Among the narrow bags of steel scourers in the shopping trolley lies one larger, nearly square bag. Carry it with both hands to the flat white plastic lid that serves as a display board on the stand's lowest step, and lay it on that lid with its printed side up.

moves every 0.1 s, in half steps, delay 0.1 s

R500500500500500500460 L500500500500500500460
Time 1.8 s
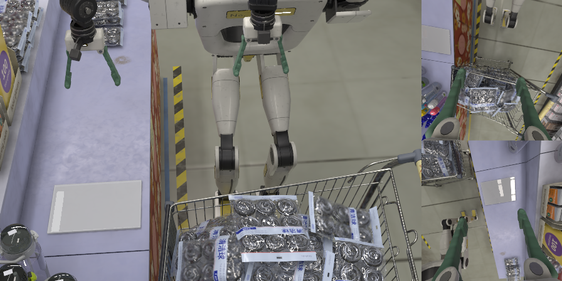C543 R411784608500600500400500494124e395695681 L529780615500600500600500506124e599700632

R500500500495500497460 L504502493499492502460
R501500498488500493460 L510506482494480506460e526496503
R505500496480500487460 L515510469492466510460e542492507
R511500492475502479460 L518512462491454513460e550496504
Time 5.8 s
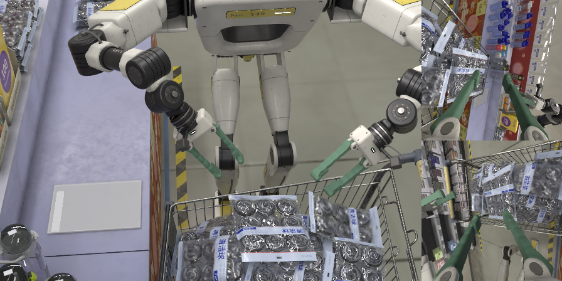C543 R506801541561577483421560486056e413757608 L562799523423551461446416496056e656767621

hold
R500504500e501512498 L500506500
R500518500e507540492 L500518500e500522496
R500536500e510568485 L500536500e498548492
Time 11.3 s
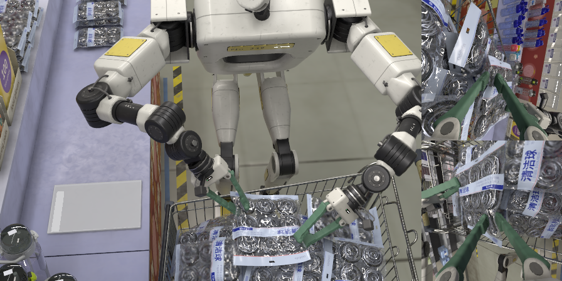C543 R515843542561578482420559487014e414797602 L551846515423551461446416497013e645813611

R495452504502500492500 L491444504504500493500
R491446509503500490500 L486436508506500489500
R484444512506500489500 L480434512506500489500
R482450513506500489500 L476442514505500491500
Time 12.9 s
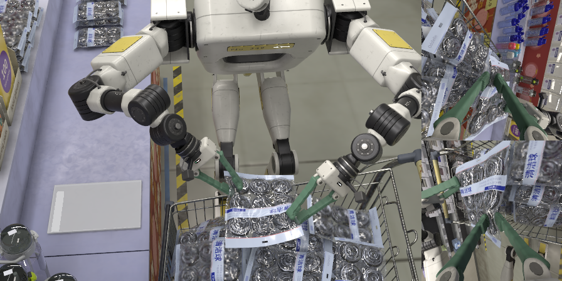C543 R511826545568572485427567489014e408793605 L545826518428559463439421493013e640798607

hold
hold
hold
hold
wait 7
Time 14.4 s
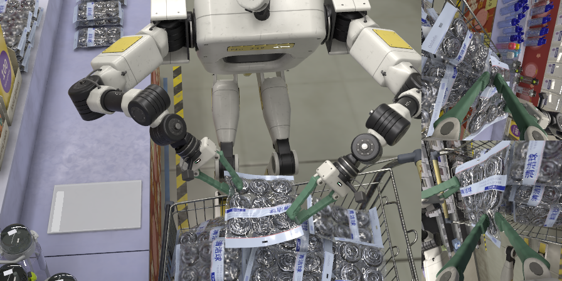C543 R511826545568572485427567489014e408793605 L545826518428559463439421493013e640798607

hold
hold
hold
hold
hold
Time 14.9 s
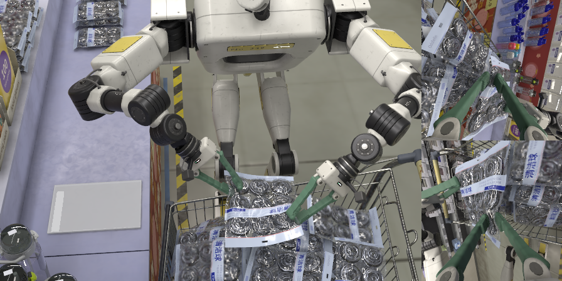C543 R511826545568572485427567489014e408793605 L545826518428559463439421493013e640798607

hold
hold
hold
hold
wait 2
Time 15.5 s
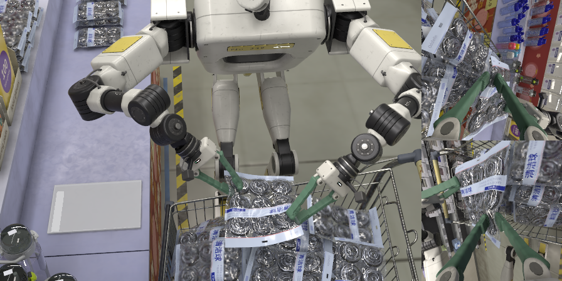C543 R511826545568572485427567489014e408793605 L545826518428559463439421493013e640798607

hold
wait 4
R484500516 L482500515502502501500
R466500534e458500527 L464500533504502502500
R444500549499500502500 L444500549502502505500
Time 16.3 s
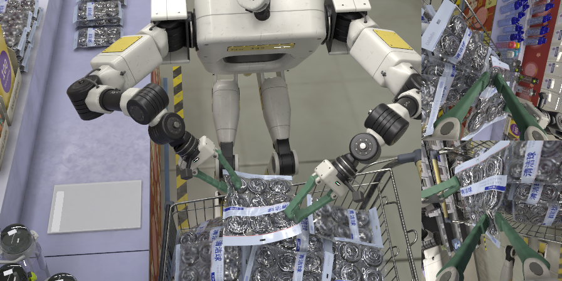C543 R508827549568572485427567489014e404793607 L542826522427559464439421493013e640799607

R433498557498500504500 L432500558501502507500
R424502564 L423500565500502509500
R418504567499500502500 L417500569500502509500
R411504568499500502500 L413502568501502510500
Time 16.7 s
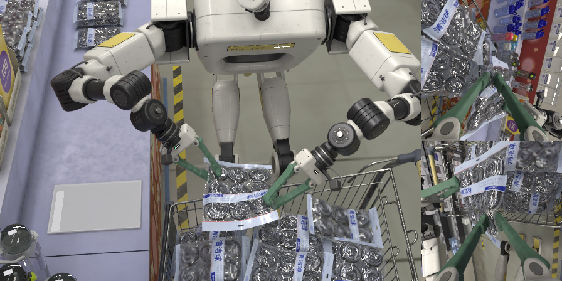C543 R492827562566573484425566489014e389795620 L526826535424555465444418494013e639806607

R410502565498500504500 L411502568500502512500
R411506563 L412504566499502511500
R411508563501500503500e440490590 L410504565500502509500
R407508561501500503500e444486599 L408504564501502510500
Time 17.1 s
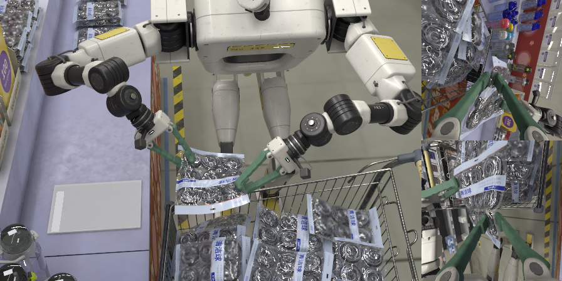C543 R473828576565574482424564489014e375794639 L508827549420549465450414494013e632814606

R406508560500500504500e451484603 L406506563500502512500
R407508558 L407506561499502511500
R408510557500500504500 L408510559499502511500
R406512556 L407510558499502511500
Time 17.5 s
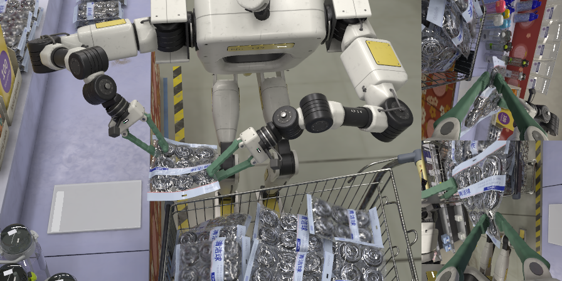C543 R453830588563576481422562488014e366791662 L488828562416543466456410495013e621821605

R404516555498500504500 L406514556500502512500e437532502
R403518552 L404516555500502512500
R403518552500500504500 L405516553499500511500
R404520550500500504500 L405518553499500511500
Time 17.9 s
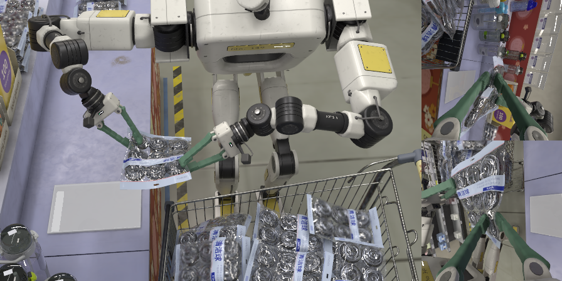C543 R436833599561576480421560488014e363788680 L470831573413537467462408495013e611826606

R403524548498500504500 L406520551500502512500
R404528546498500504500e507484570 L407524549500502513500
R403530545499500506500e508488557 L406530547500502513500
R405536541499500506500 L407536545500500513500
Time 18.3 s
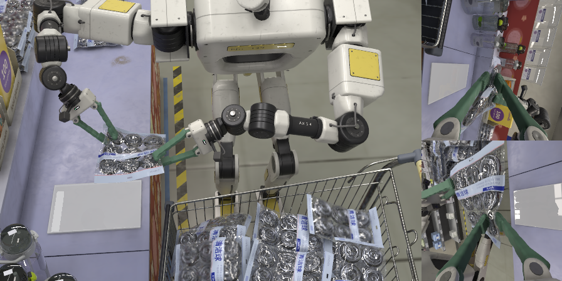C543 R413839610559578479419557487014e364783701 L447837585410529469471404495013e591837611

R404544539 L408538543499500515500
R407552536498502504500 L410548540498502512500e432532536
R413558530 L416556534500502509500
R428562524500500504500 L429560525
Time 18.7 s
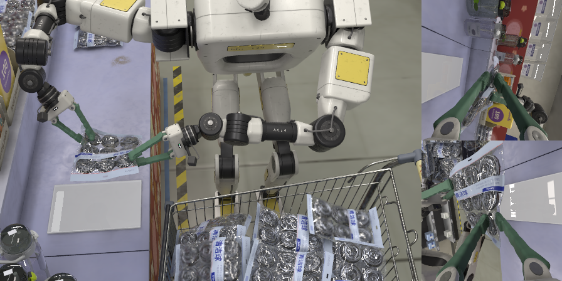C543 R394849618557579477418556487014e366779708 L428846593407522469478402496013e577844619

R443562517 L445562518
R461554508 L463554509
R476544503e496514491 L479542505
R487526500e497510496 L490524501
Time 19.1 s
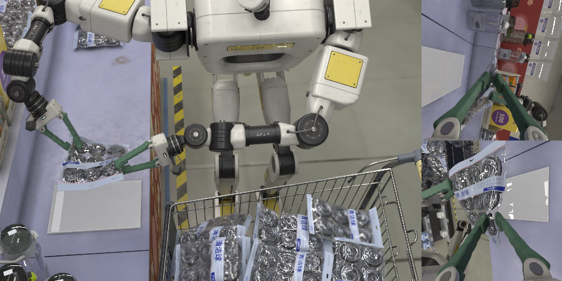C543 R385861621557579478418555487014e365780707 L419858596407521469479402496013e569847625

hold
hold
hold
hold
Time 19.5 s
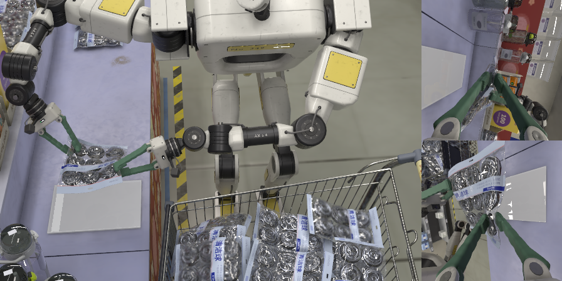C543 R384862621556580478417554487014e365780706 L419859596407521469479402496013e568848625

hold
L500500500
hold
hold
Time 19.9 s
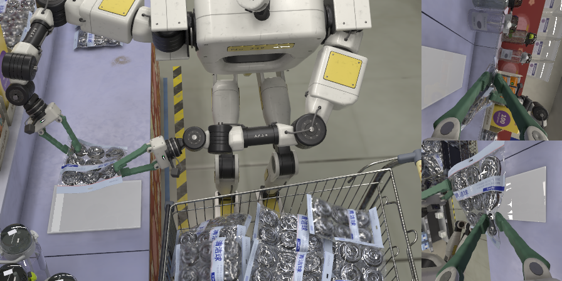C543 R384862621556580478417554487014e365780706 L419859596407521469479402496013e568848625

hold
R500502500 L500502500
R500510500e503494499 L500510500e498508499
R500522500e505494496 L500522500e500522496
R502534501e507502495 L500534500e499540493
R501542498e508512493 L498544499e499550493
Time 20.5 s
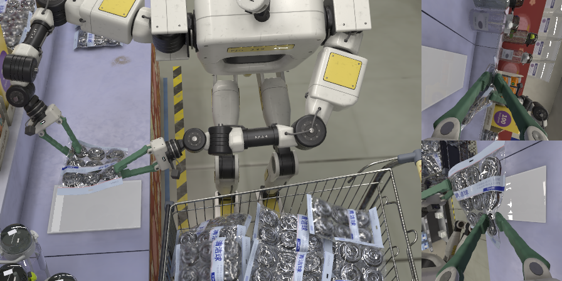C543 R384865621556580478417554487014e366780705 L419862596407521469479402496013e568852625

R501550498e508516490 L498552499e498554495
R500550500e508520490 L500550500e499552493
R500544500e508522493 L500544500e500552491
R501540498e507526495 L500540500e499552490
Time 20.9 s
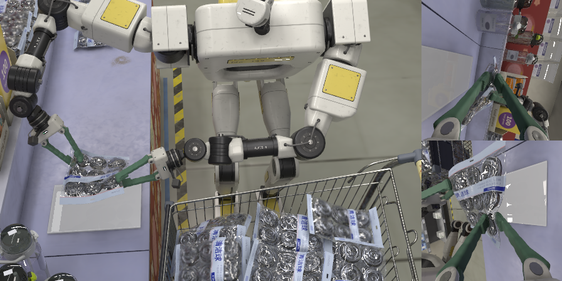C543 R384876621556580478417554487014e368784703 L419873596407521469479402496013e568863623

R501540498e508528493 L499542502e499552490
R500542500e508528493 L499542502e499552490
R502542501e508528493 L500542500e499552490
R502542501e508528493 L498540499e499550490
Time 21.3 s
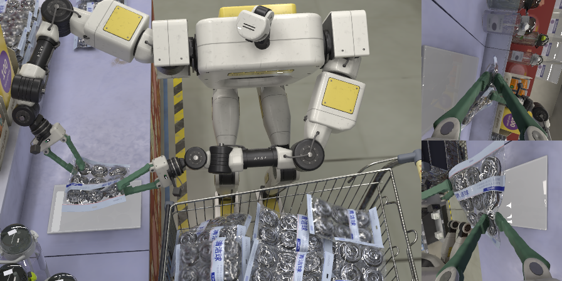C543 R384885620556580478417554487014e370790702 L419882596407521469479402496013e569875621

R500542500e508528493 L498540499e499550490
R500540500e507530492 L499540502e499550490
R500538500e508530493 L500538500e500552496
R500540500e507528492 L500540500e497554501
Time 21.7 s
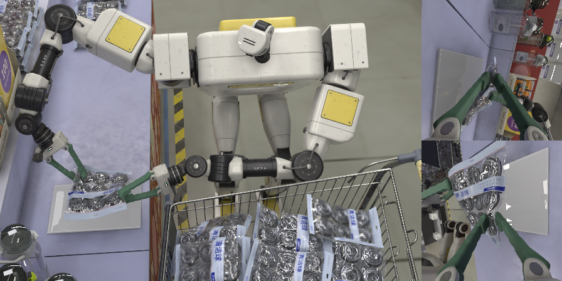C543 R384894620556580478417554487014e371796701 L419891596407521469479402496013e568886619

R500540500e507526492 L499540502e497552501
R500540500e507526492 L499540502e498548499
R500538500e506524494 L500538500e499542497
R502536501e504522493 L500536500e500536496
